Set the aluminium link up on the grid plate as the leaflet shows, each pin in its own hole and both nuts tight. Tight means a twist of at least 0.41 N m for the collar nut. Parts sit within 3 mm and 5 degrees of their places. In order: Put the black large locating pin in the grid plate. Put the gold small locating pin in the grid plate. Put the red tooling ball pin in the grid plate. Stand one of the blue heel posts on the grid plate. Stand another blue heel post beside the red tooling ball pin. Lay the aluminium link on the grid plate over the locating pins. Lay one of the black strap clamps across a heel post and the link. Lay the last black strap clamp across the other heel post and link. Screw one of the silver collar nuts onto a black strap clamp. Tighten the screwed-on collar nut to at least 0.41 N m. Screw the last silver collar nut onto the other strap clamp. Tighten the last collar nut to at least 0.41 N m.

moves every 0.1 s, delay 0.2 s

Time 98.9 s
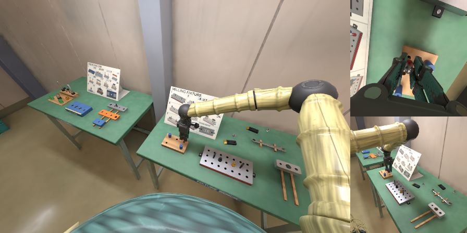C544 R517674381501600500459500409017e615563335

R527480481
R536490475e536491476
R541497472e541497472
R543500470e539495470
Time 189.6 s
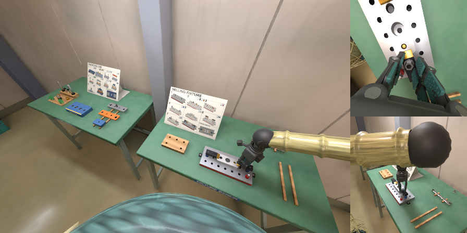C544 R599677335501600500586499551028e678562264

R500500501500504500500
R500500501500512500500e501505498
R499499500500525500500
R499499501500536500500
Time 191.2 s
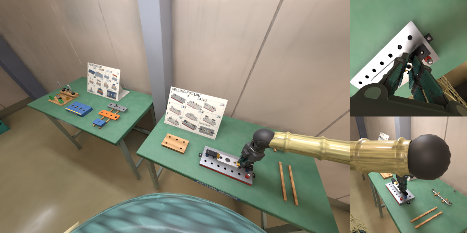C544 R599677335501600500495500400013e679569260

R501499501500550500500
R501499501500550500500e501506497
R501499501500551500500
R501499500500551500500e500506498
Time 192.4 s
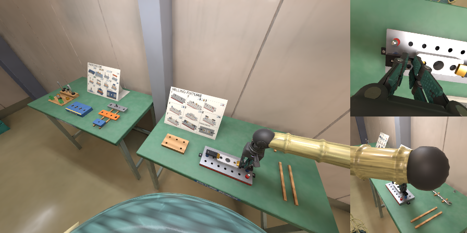C544 R599677335501600500427500568015e680576258

R500499500500529500500
R500499500500516500500
hold
hold
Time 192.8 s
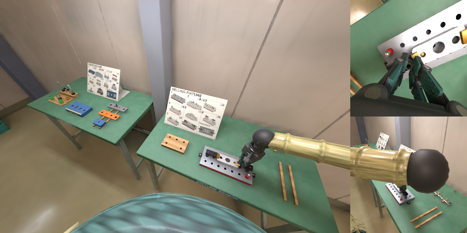C544 R599677335501600500466500594014e681576258

R500499500500504500514
hold
hold
hold
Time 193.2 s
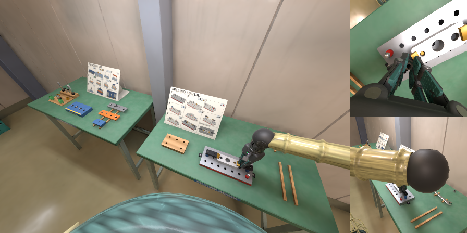C544 R599677335501600500467500595024e681576258

R500499500
R500492500
R501485502500499500506e502498494
R509484510500492500500
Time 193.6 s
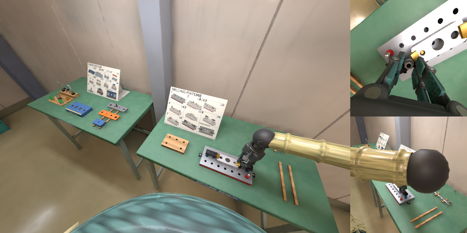C544 R599676335501600500470500595028e681576257

R519489518500484500500
R529496527500477500500
R536502533500472500500
R539504537500470500500e498501507
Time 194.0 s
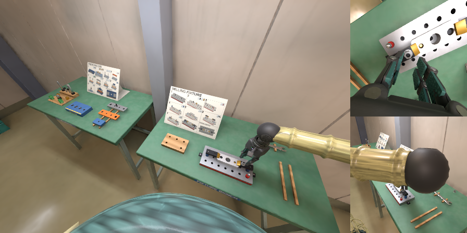C544 R605670341501600500454500589034e681573256

R539504537500469499500e497502510
R539505537501469499500e497499511
R539504537501469499500e496501513
R539504537501469499500e495500515
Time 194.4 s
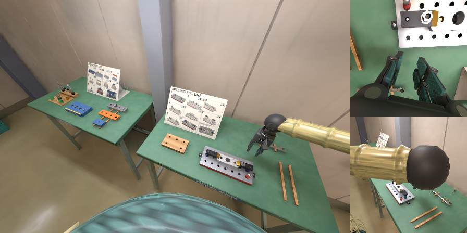C544 R622672357500600500419501559034e680573260

R539506537501469499500e494502517
R540504538501469499500e493502519
R539504537501469499500e493506519
R539504537501468499500
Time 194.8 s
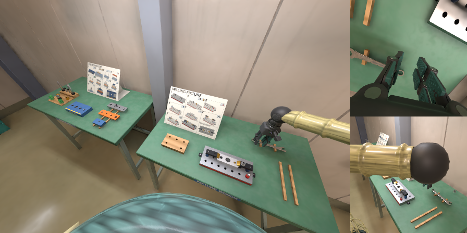C544 R640674373500600500401500516034e677574267

R539505537501468499500
R539505537501469499500e488510527
R539504537501469499500e487511527
R539504537501469499500
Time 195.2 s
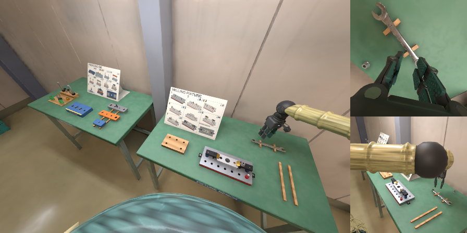C544 R657677389500600500405500468034e672578278

R538503536501470498500
R531505530501470498500e482514529
R524506524501472498500e484515524
R518514517501483498500e486517520
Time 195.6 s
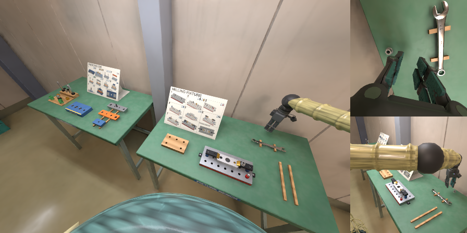C544 R674679405500600500429500429034e664583292

R514521513501494499500
R508522509
R502519504500500499500
R500511500
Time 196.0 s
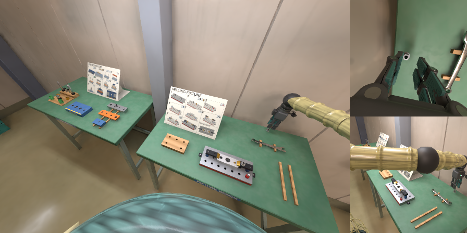C544 R682685412500600500446500416034e658590300

hold
hold
hold
hold
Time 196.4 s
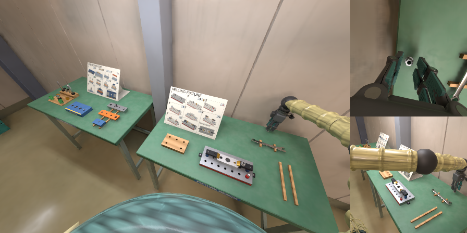C544 R683689412500600500446500416034e657591301

R496507500500501499500
R495513500
R496514501500501500500
R499510501
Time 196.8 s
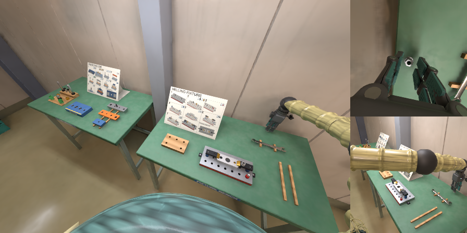C544 R682692412501600500445501416034e657593302

R500506500
hold
R499499499
R499499499500500500475
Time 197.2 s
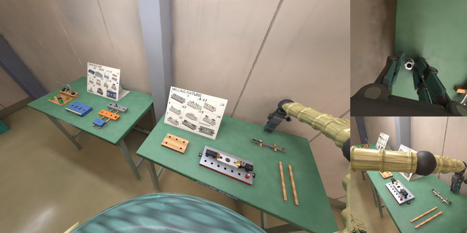C544 R682696412501600500445500417034e656594302

R499499500
hold
hold
hold
